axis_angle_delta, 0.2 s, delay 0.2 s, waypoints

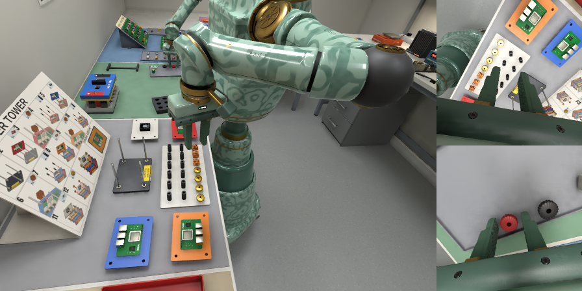R 170 -601 881, 0 0 -100, 97 -26 0, 35. L 292 391 1125, 0 -1 -100, 98 19 0, 28. Base. Camera 407 806 1488, -29 -70 -65, -95 31 9

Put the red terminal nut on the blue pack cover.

right position: 0.0 0.0 0.1; rotation: -0.25 0.60 -0.76 0.2; gripper: 1.3
left position: 0.1 0.0 0.0; rotation: -0.98 0.14 -0.12 0.6
base: 0.0 0.0 0.0
